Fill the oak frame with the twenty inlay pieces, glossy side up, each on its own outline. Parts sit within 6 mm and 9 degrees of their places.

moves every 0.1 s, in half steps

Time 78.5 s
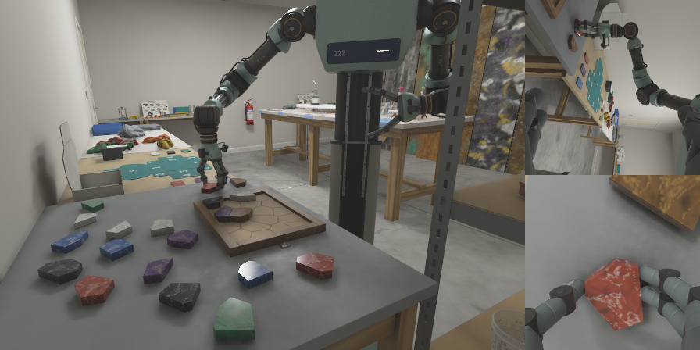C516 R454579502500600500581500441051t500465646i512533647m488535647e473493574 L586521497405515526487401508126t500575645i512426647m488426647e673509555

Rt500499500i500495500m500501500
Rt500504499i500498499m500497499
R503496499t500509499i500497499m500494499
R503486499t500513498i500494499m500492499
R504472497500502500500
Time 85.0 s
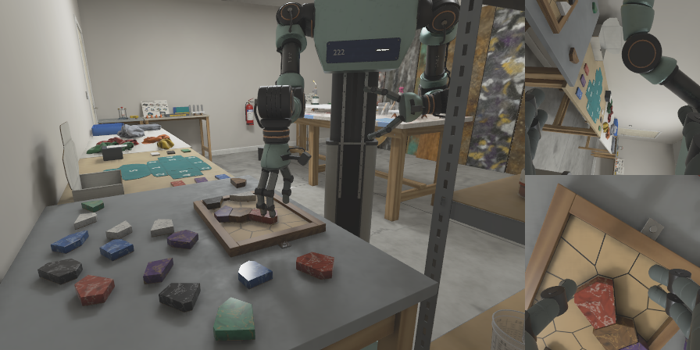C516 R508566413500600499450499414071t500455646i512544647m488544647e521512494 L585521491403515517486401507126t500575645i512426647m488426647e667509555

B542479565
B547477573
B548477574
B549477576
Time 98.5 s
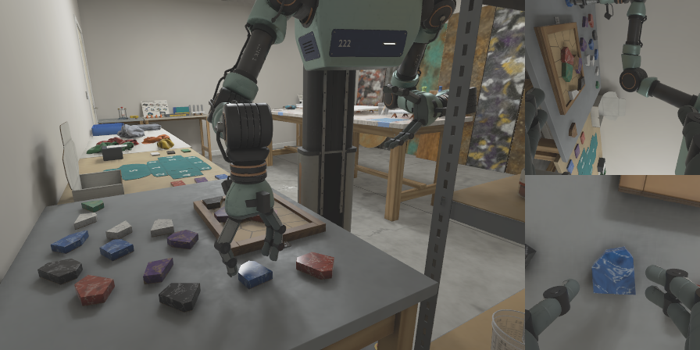C516 R494573368500600500577500563065t500458646i512540647m488541647e479513446 L586521455404515475485401500126t500575645i512426647m488426647e632509548

hold
R501512503t500505500i500495500m500495500
R500526504
R500528504t500505500i500495500m500495500
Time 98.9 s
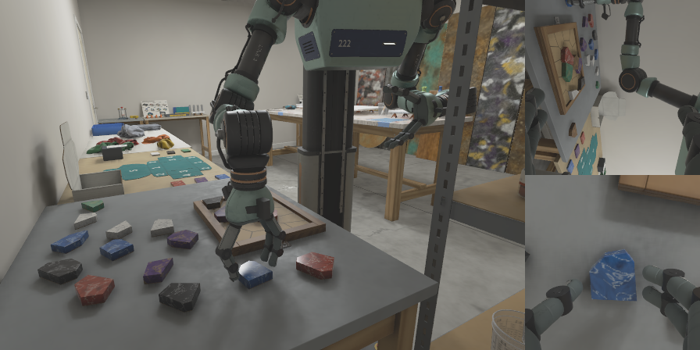C516 R494577369500600500578500563058t500462646i512537647m488537647e480514447 L586521455404515475485401500126t500575645i512426647m488426647e632509548

R499518502t500505500i500495500m500495500
R500508500t500505500i500495500m500495500
Rt500505500i500495500m500495500
R501498503t500505500i500495500m500495500
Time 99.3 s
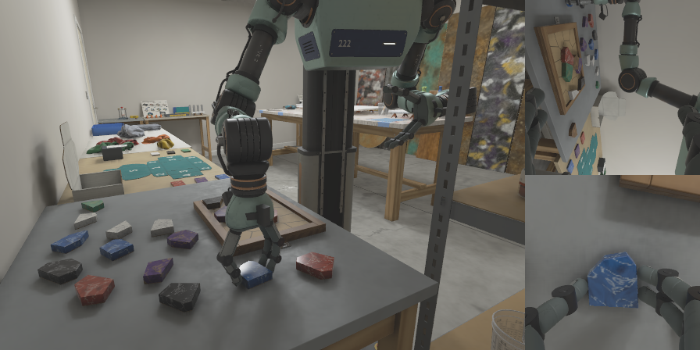C516 R494579368500600500577500563047t500467646i512531647m488532647e481514447 L586521455404515475485401500126t500575645i512426647m488426647e632509548

Rt500505500i500495500m500495500
Rt500501500i500495500m500499500
Rt500503499i500498499m500498499
Rt500507498i500496499m500495499
Rt500512497i500494498m500492498
R501486503i500493498
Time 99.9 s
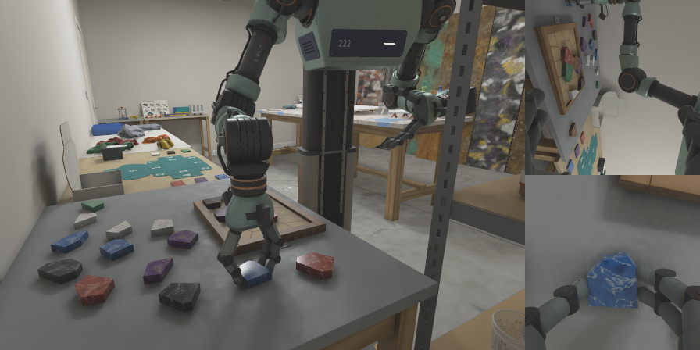C516 R494579369500600500577500563044t500469645i512530647m488531647e481514447 L586521455404515475485401500126t500575645i512426647m488426647e632509548

R501472503i500492498m500491498
R505456513500502500500
R510448531501504498500
R519454562501506498500
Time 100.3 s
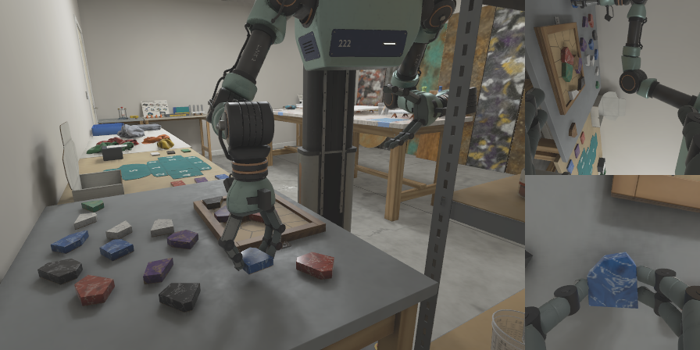C516 R495571371500600500578500562043t500469645i512529646m488530646e477513449 L586521454404515475485401500126t500575645i512426647m488426647e632509548

R528470591500506500500
R536486610500508500500
R541494619500508500500
R540498612500508500500
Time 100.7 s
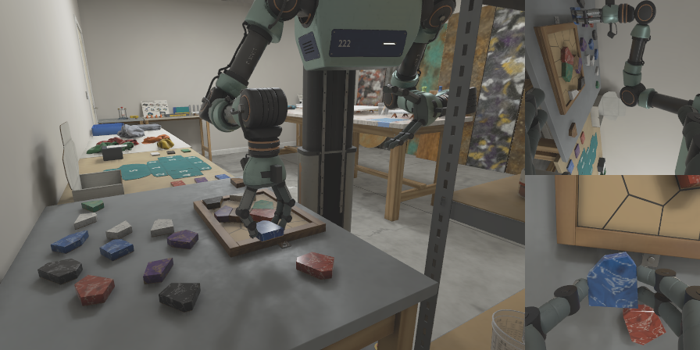C516 R501567392500600499581501558043t500469645i512529646m488530646e471513465 L586521455404515475485401500126t500575645i512426647m488426647e632509548

R536500601501508498500
R529504584503506499500
R523508568503504499500
R514510544500504500500
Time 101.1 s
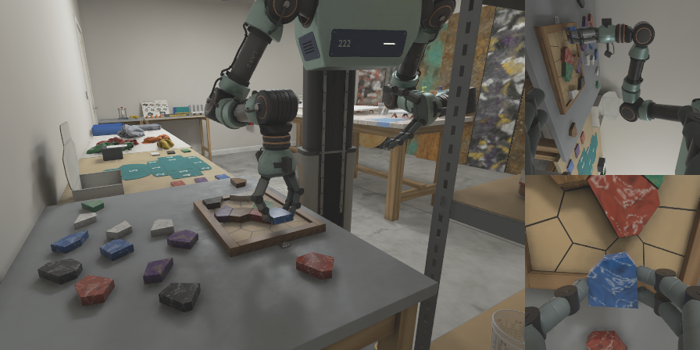C516 R508568410500600500584500554043t500469645i512529646m488530646e472513481 L586521455404515475485401500126t500575645i512426647m488426647e632509548

R510510527500502500500
R506506512
hold
R500500500
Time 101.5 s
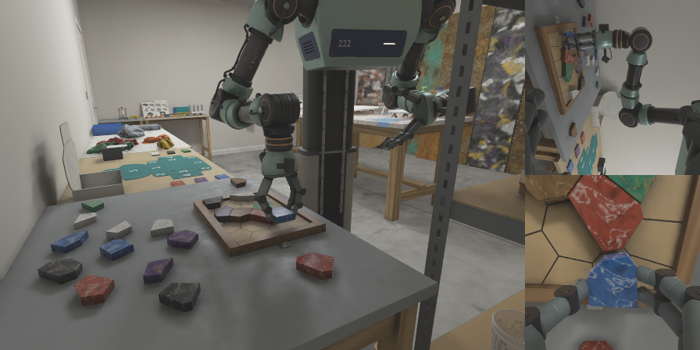C516 R509570414500600500585500553043t500469645i512529646m488530646e474513485 L586521455404515475485401500126t500575645i512426647m488426647e632509548

hold
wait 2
R500502500500498500500
R501506498
R503512499500498500500
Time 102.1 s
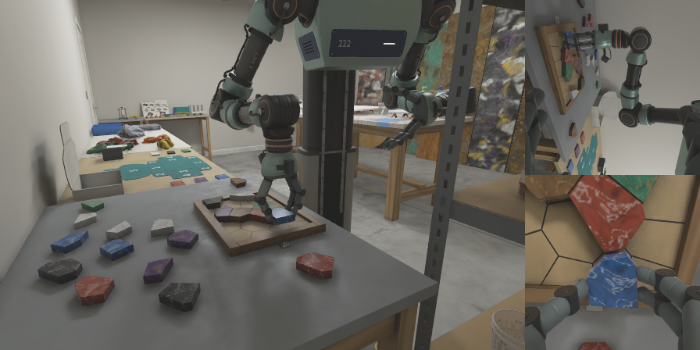C516 R509570413500600500584500554043t500469645i512529646m488530646e474513485 L586521455404515475485401500126t500575645i512426647m488426647e632509548

R502514501
R499516502
R499518502
R499514502
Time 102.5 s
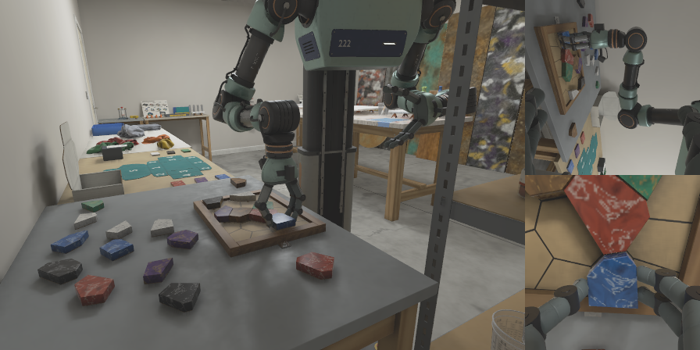C516 R509574413500600500584500555043t500469645i512529646m488530646e476514486 L586521455404515475485401500126t500575645i512426647m488426647e632509548

R502510501
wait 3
R500500500t500505499i500496499m500496499
Rt500499500i500499500m500499500
R500500500t500498500i500502500m500502500
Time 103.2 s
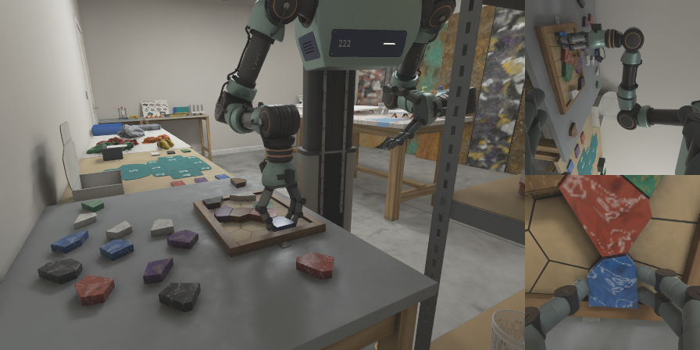C516 R509576413500600500584500555045t500468646i512530646m488531647e477515486 L586521455404515475485401500126t500575645i512426647m488426647e632509548

R500498500t500498500i500503500m500503500
R499488502t500497500i500504500m500504500
R498474499t500493500i500508500m500508500
R488464488500506500500t500487500i500513500m500512500
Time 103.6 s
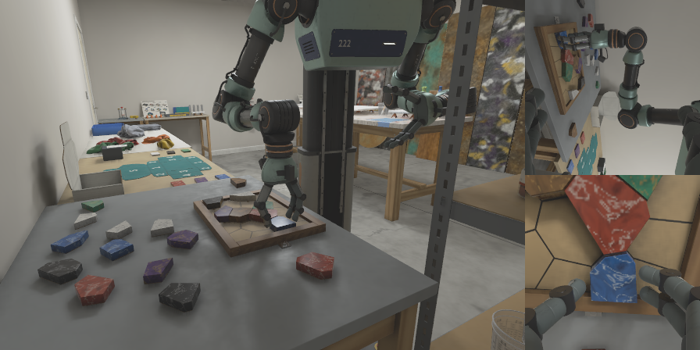C516 R509572413500600500584500554056t500463646i512536646m488537647e476514486 L586521455404515475485401500126t500575645i512426647m488426647e632509548

R477460469500514500500
R459470445500524500500
R443484424500530500500
R428494409500534500500
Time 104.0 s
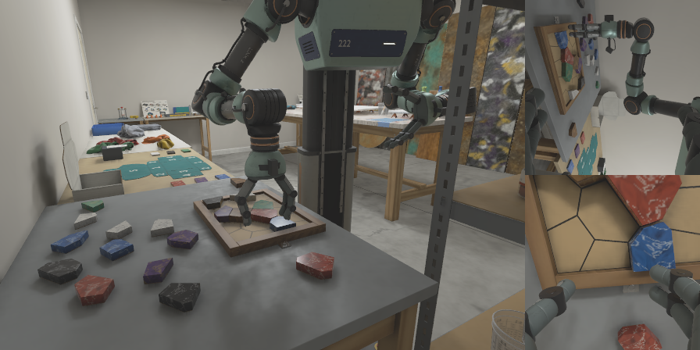C516 R499567401500600500592500539074t500454645i512545646m488545647e464508473 L586521455404515475485401500126t500575645i512426647m488426647e632509548

R425498405500536500500i500501500
R423498400500538500500
R424498402500538500500
R424496402499538502500
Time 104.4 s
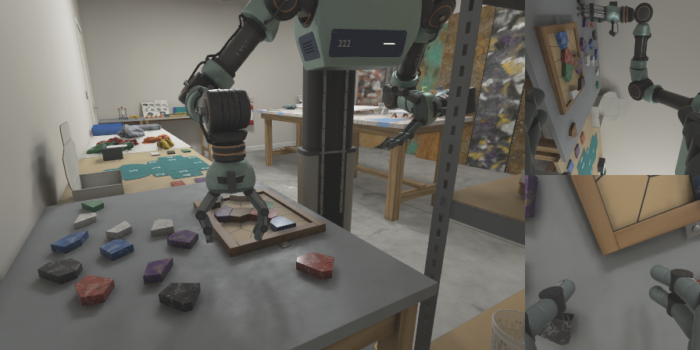C516 R483567380500600501599499512074t500454645i512545646m488545647e460503457 L586521455404515475485401500126t500575645i512426647m488426647e632509548

R425498405497536501500
R430500409497534501500
R436504419499532502500
R450512432499528502500
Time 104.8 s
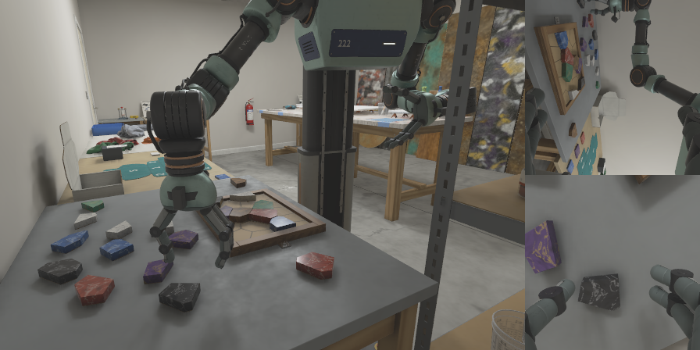C516 R468568361501600501599499487074t500454645i512545646m488545647e465502442 L586521455404515475485401500126t500575645i512426647m488426647e632509548

R461520451499520502500
R480522473499514502500
R490518489499508502500
R498512499499504502500
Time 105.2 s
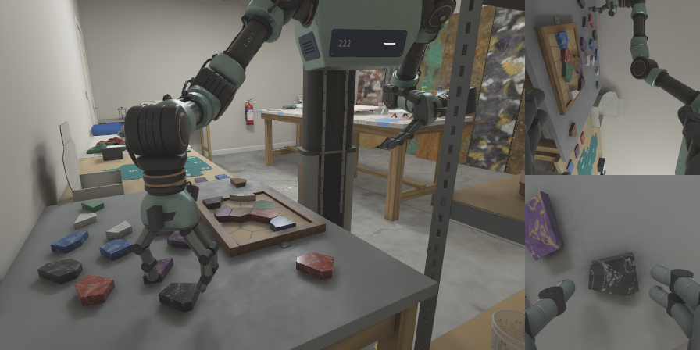C516 R464573356500600501598500478074t500454645i512545646m488545647e470502434 L586521454404515475485401500126t500575645i512426647m488426647e632509548

hold
hold
hold
R501512503t500504500i500495500m500496500
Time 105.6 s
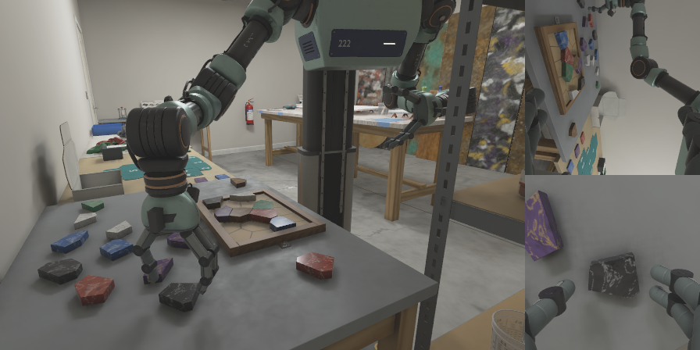C516 R464573356500600500598500478074t500454645i512545646m488545647e471502434 L586521455404515475485401500126t500575645i512426647m488426647e632509548

R501526503t500505500m500495500
R501528503498500499500t500505500i500495500m500495500
R502518501t500505500i500495500m500495500
R501508503t500505500i500495500m500495500
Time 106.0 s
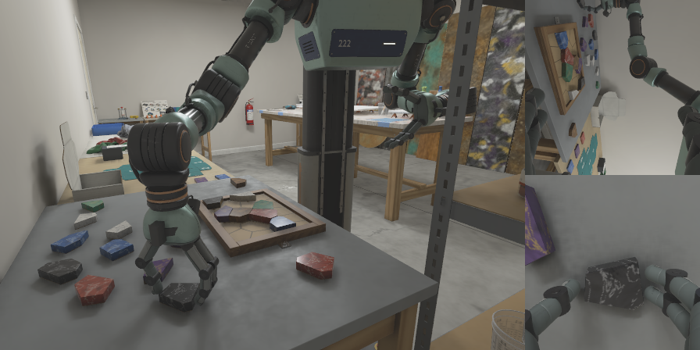C516 R464579356500600500598500478062t500460645i512539646m488539647e473503433 L586521454404515475485401500126t500575645i512426647m488426647e632509548

R501500503t500505500i500495500m500495500
Rt500505500i500495500m500495500
Rt500505500i500495500m500495500
Rt500500499i500495500m500499500
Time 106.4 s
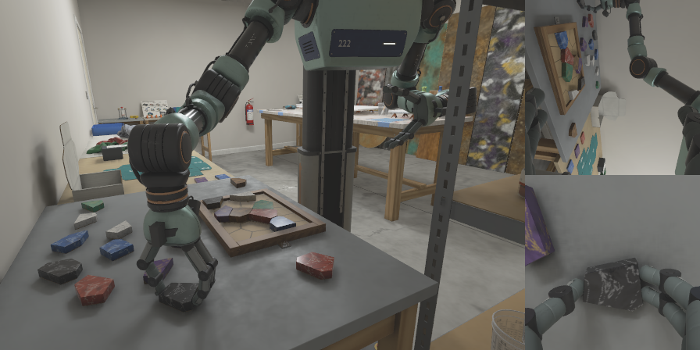C516 R464579356500600500598500478054t500464646i512533646m488536647e473504433 L586521454404515475485401500126t500575645i512426647m488426647e632509548

Rt500499500i500495500
Rt500502500i500499500
R501496503t500507500i500499500m500496500
R501486503t500511498i500496499m500493499
R503472504500502500500t500512498i500493499m500492499
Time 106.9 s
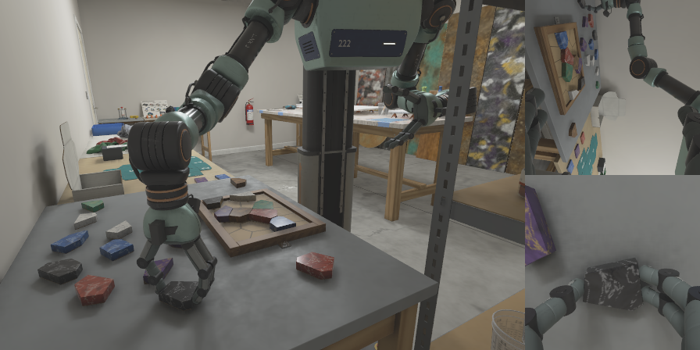C516 R464577356500600500598500478052t500465645i512533647m488535647e472503433 L586521454404515475485401500126t500575645i512426647m488426647e632509548

R507456512500508500500t500510498m500491499
R514448527500516500500t500510498i500492498m500490498
R527454555500524500500
R544468580500530500500
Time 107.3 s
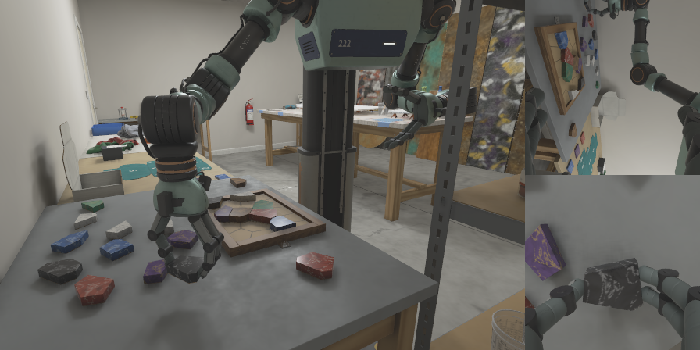C516 R468569363500600500594500466051t500465645i512532646m488535647e465502440 L586521454404515475485401500126t500575645i512426647m488426647e632509548

R556484602500534500500
R560492608500536500500
R560498608501536498500
R562498609501538498500
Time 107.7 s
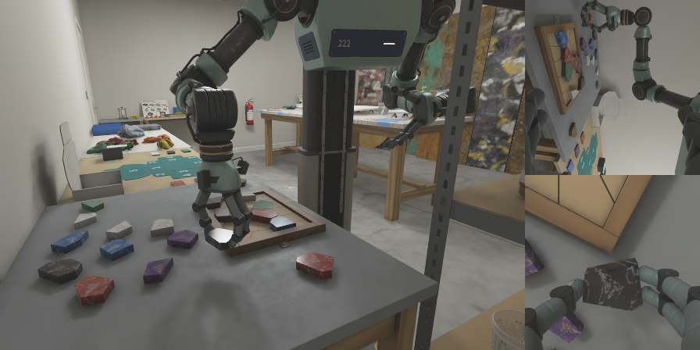C516 R480567385500600499582500443051t500465645i512532646m488535646e455499458 L586521455404515475485401500126t500575645i512426647m488426647e632509548

R561500606501538498500
R561500606501538498500
R560498608501538498500
R561498610501538498500
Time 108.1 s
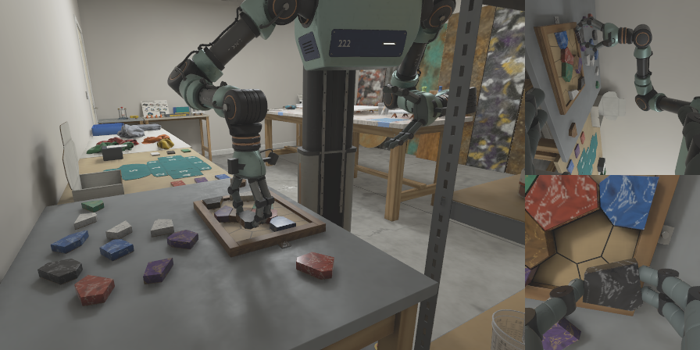C516 R493567407500600499564499423051t500465645i512532646m488535646e450494471 L586521455404515475485401500126t500575645i512426647m488426647e632509548

R560498608503536499500
R561500606502536501500
R558500598500534500500
R550500590500532500500
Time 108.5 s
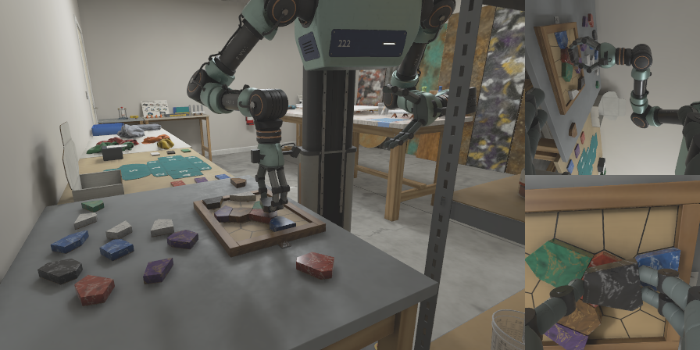C516 R505567429500600499542499409051t500465645i512532646m488535646e457499491 L586521455404515475485401500126t500575645i512426647m488426647e632509548

R543502578503526499500
R535506561503522499500
R523510540500514500500
R514512522500508500500
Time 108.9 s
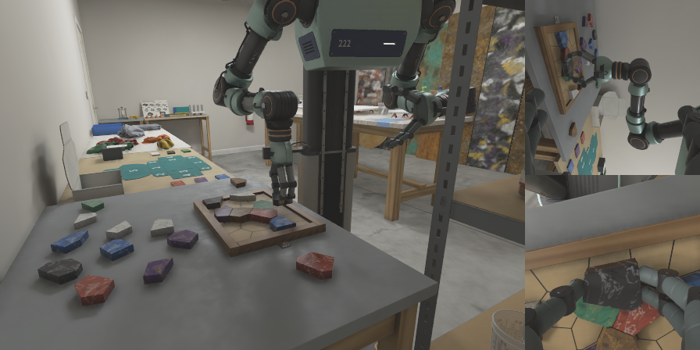C516 R511569440500600500529500404051t500465645i512532646m488535646e473502509 L586521455404515475485401500126t500575645i512426647m488426647e632509548

R506508510500504500500
R502504501
hold
hold
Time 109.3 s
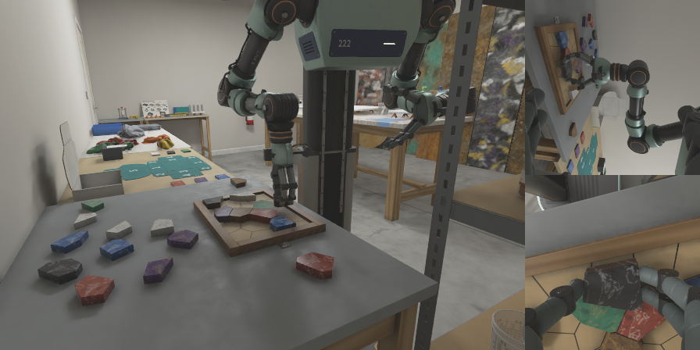C516 R511570441500600500528500404051t500465645i512532646m488535646e476503512 L586521455404515475485401500126t500575645i512426647m488426647e632509548

hold
hold
hold
R501500498
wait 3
R501502498
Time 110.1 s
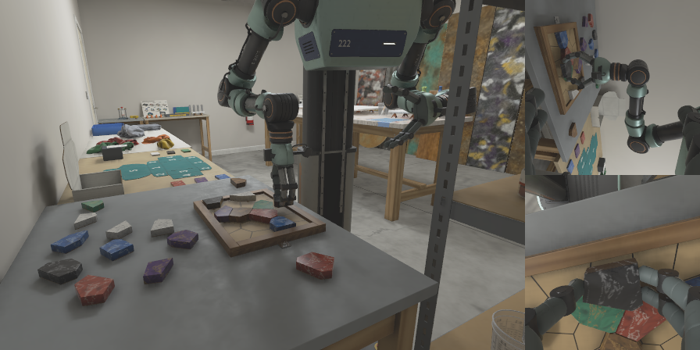C516 R511570441500600500528500404051t500465645i512532646m488535646e476503511 L586521455404515475485401500126t500575645i512426647m488426647e632509548

R502506496
R501508498
R501510498
R500508500
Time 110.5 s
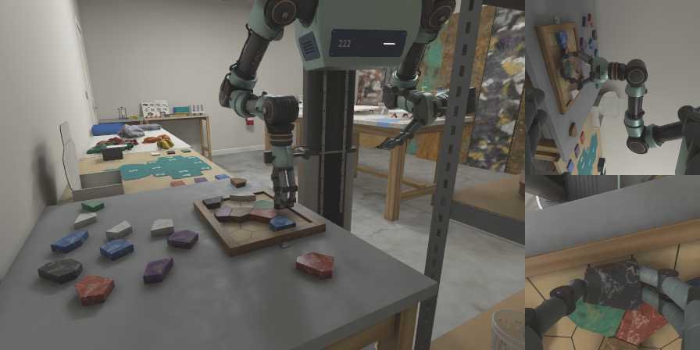C516 R512572440500600500528500404051t500465645i512532646m488535646e478504511 L586521455404515475485401500126t500575645i512426647m488426647e632509548

R500506500
R500508500
R500512500
R500512500
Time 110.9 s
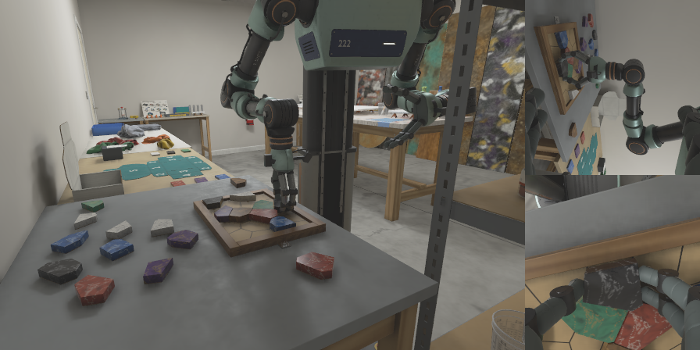C516 R512574440500600500528500404051t500465645i512532646m488535646e479504512 L586521455404515475485401500126t500575645i512426647m488426647e632509548

R500510500
R500506500
hold
hold
R500500500t500508498i500495499m500494499
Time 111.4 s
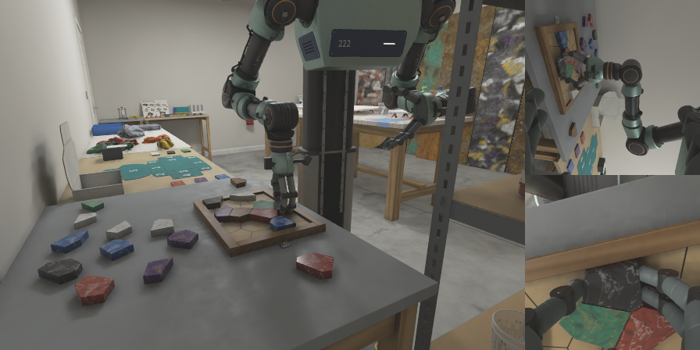C516 R511575440500600500528500404051t500465645i512532646m488535646e480504512 L586521455404515475485401500126t500575645i512426647m488426647e632509548

R500502500t500503500i500498500m500498500
Rt500499500i500501500m500501500
R500498500t500498500i500502500m500502500
R500486500t500497500i500503500m500503500
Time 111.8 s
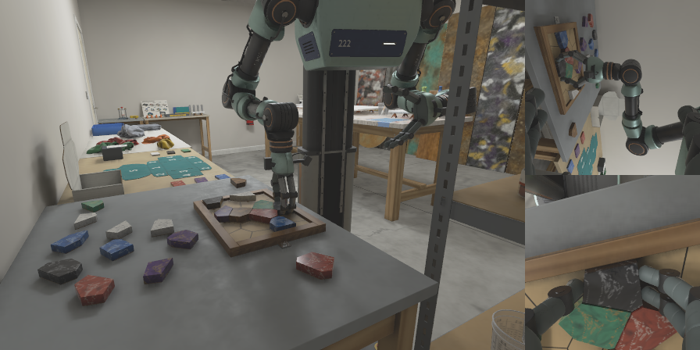C516 R511576440500600500528500404055t500463645i512533646m488536647e480504512 L586521455404515475485401500126t500575645i512426647m488426647e632509548

R499474497500502500500t500496500i500504500m500504500
R487464485500514500500t500497500i500504500m500503500
R472462469500526500500i500504500m500501500
R454472452500538500500
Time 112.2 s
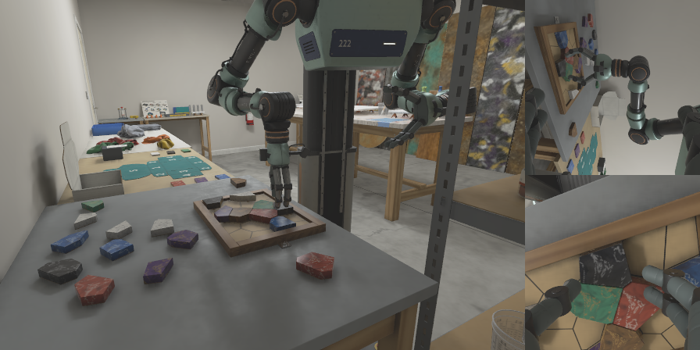C516 R508568436500600499516499401061t500460645i512538646m488539647e469502505 L586521455404515475485401500126t500575645i512426647m488426647e632509548

R444486440500544500500
R439496433502548501500
R433498426502554501500
R427496419500560500500
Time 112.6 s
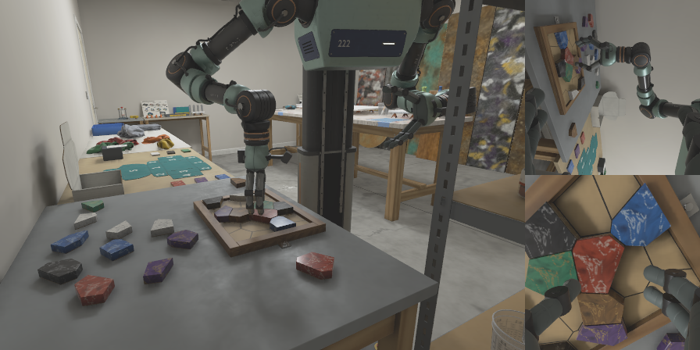C516 R494568422500600500479500402062t500460645i512538646m488539647e446488481 L586521455404515475485401500126t500575645i512426647m488426647e632509548

R419496413498564499500
R416498407498568499500
R411498403500572500500
R410498405500572500500
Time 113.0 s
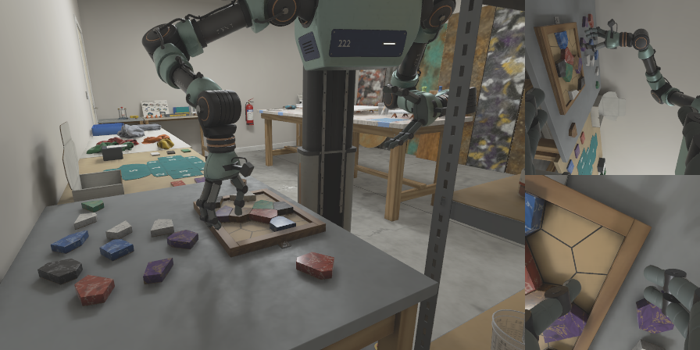C516 R476567402500600500435501424062t500460645i512538646m488539647e438473463 L586521455404515475485401500126t500575645i512426647m488426647e632509548

R410498405499570502500
R411498407499568502500
R417500410499568502500
R424502418499562502500
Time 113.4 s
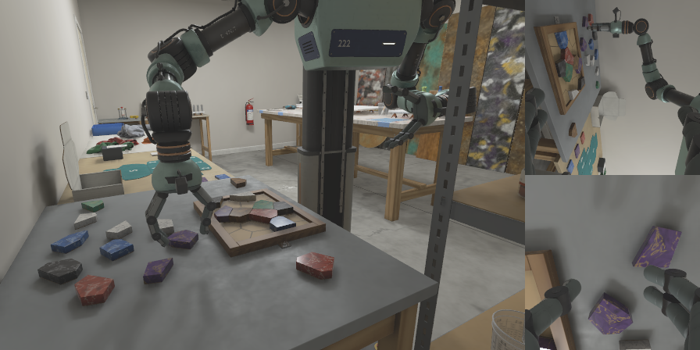C516 R458567382501600500407501464062t500460645i512538646m488539647e443482457 L586521455404515475485401500126t500575645i512426647m488426647e632509548

R438510431499552502500
R453516449499540502500
R472520471499528502500
R486520487499518502500
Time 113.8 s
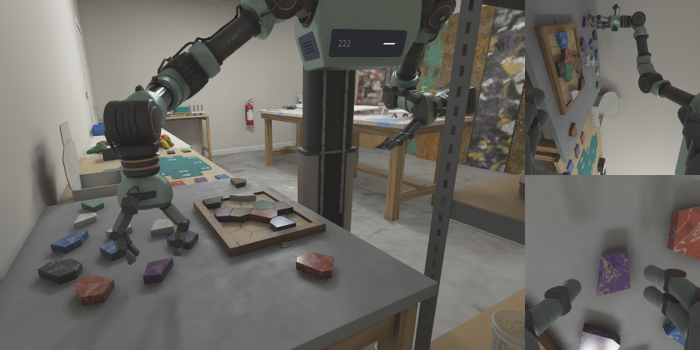C516 R448571373501600500400501491062t500460645i512538646m488539647e451491450 L586521454404515475485401500126t500575645i512426647m488426647e632509548

R495514497498508504500
R500504500499502502500
hold
hold
R503498504
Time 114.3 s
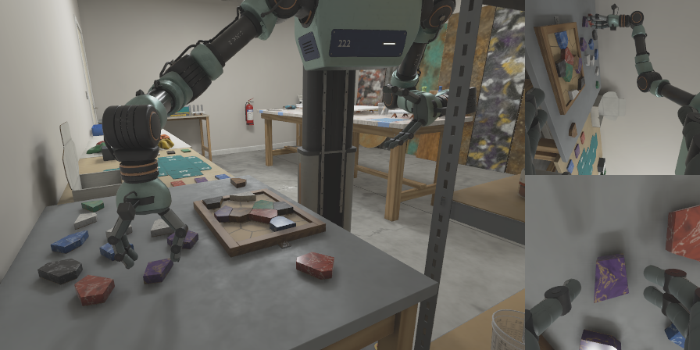C516 R448573372500600500400500493062t500460645i512538646m488539647e453493449 L586521455404515475485401500126t500575645i512426647m488426647e632509548

hold
R501504503t500505500i500495500m500495500
R504518502499502502500
R505526503t500505500m500495500
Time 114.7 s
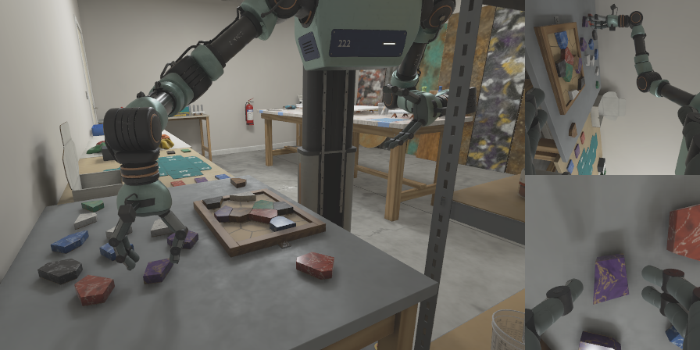C516 R448574372500600500400500493056t500463645i512536646m488536647e454494449 L586521455404515475485401500126t500575645i512426647m488426647e632509548

R504524502t500505500i500495500m500495500
R502514501t500505500i500495500m500495500
Rt500505500m500495500
Rt500505500i500495500m500495500
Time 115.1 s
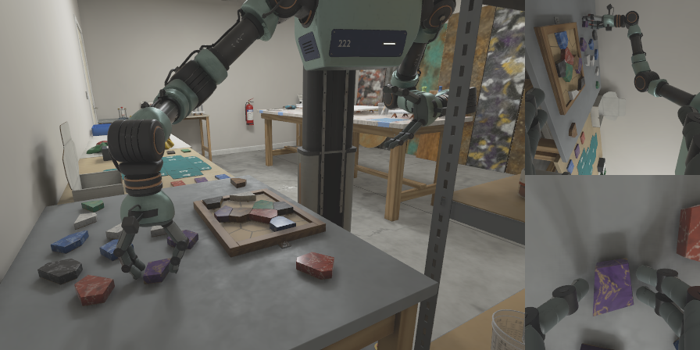C516 R449578372500600500400500494045t500468646i512531646m488531647e456497448 L586521454404515475485401500126t500575645i512426647m488426647e632509548

Rt500505500i500495500m500495500
Rt500505500m500495500
Rt500505500i500496500m500495500
Rt500505500i500496500m500495500
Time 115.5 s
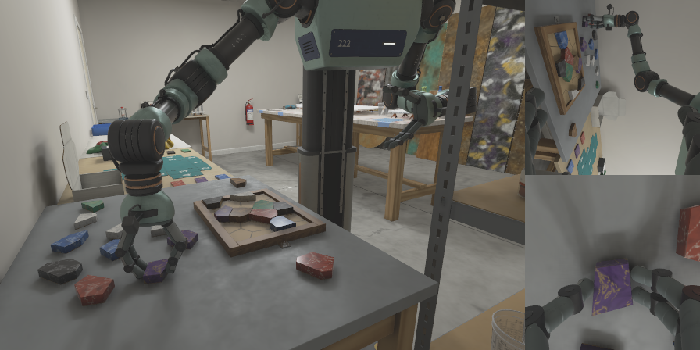C516 R449578372500600500400500494035t500474646i512526646m488526647e456497448 L586521455404515475485401500126t500575645i512426647m488426647e632509548

Rt500499500i500496500m500500499
Rt500501499i500501500m500499499
Rt500506499i500498500m500496499
R501492503t500510497i500496499m500493499
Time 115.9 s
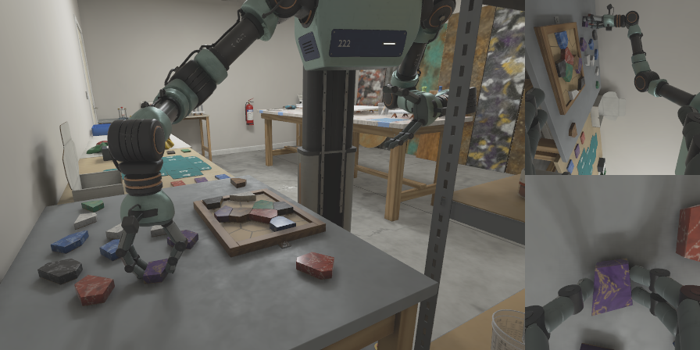C516 R449578372500600500400500494034t500474646i512525647m488526646e456497448 L586521455404515475485401500126t500575645i512426647m488426647e632509548

R501482503t500512497i500493498m500491498
R505466504500494500500m500490498
R516454512500478500500t500510497i500492498
R537452524500462500500
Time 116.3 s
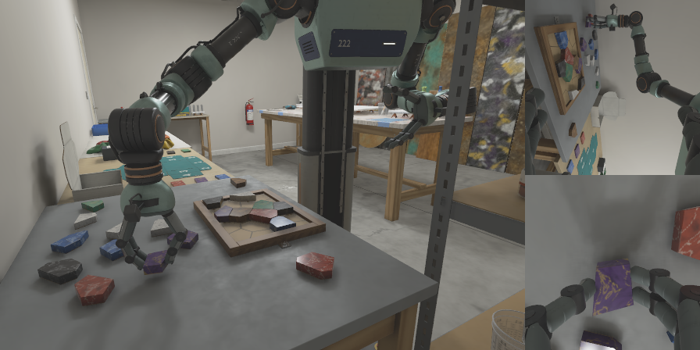C516 R450572373499600500401499487032t500476645i512524646m488526647e452493450 L586521454404515475485401500126t500575645i512426647m488426647e632509548

R566464542500448500500i500493498
R590476558501436498500
R602490566501430498500
R603496567501428498500
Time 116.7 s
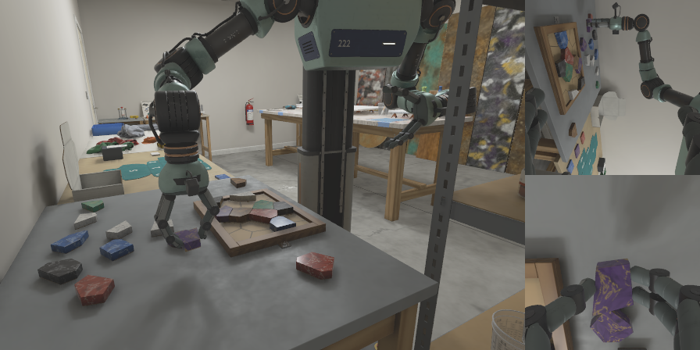C516 R466567383499600500415499447032t500476645i512524646m488526647e446488458 L586521455404515475485401500126t500575645i512426647m488426647e632509548

R607498568501426498500
R603498567500428500500
R604500565500428500500
R606498566500428500500
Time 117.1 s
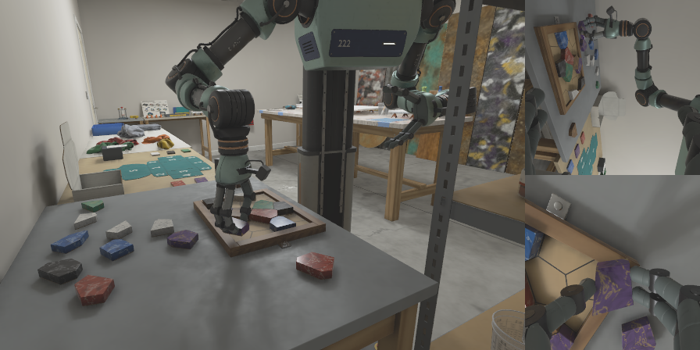C516 R488567397499600499454499411032t500476645i512524646m488526647e452496467 L586521455404515475485401500126t500575645i512426647m488426647e632509548

R607498568501426498500
R604498565503428499500
R596500559502432501500
R587502554500440500500
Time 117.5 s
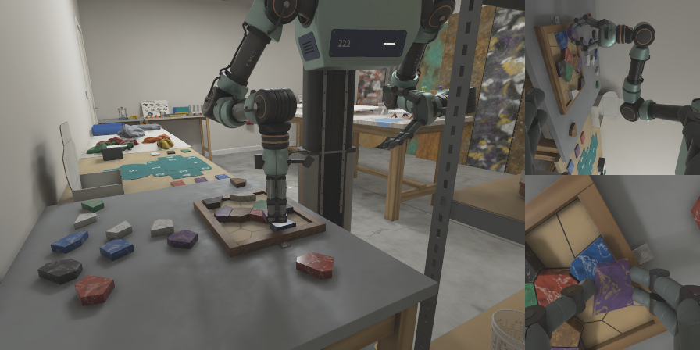C516 R509567410500600500503500400032t500476645i512524646m488526647e474514481 L586521455404515475485401500126t500575645i512426647m488426647e632509548

R571504547500450500500
R551506533502462501500
R533508520500474500500
R517508510500484500500
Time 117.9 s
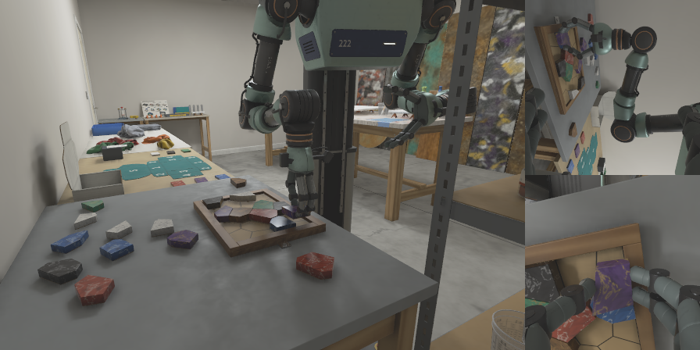C516 R521569418500600500532500405032t500476645i512524646m488526647e495520493 L586521455404515475485401500126t500575645i512426647m488426647e632509548

R506506505
hold
hold
hold
R500500500
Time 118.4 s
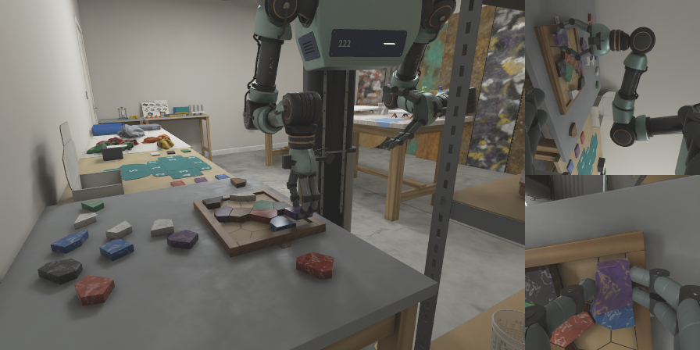C516 R522570419500600500535500406032t500476645i512524646m488526647e498520494 L586521455404515475485401500126t500575645i512426647m488426647e632509548

R500504500
R500510500
R500514500
R500514500
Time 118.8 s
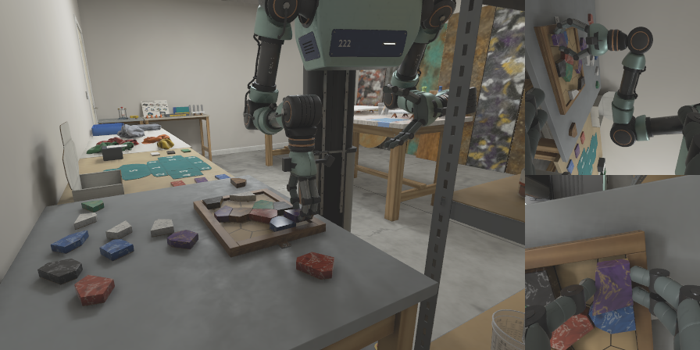C516 R522572418500600500535500406032t500476645i512524646m488526647e498520494 L586521455404515475485401500126t500575645i512426647m488426647e632509548

R499514502
R499512502
R500508500
hold
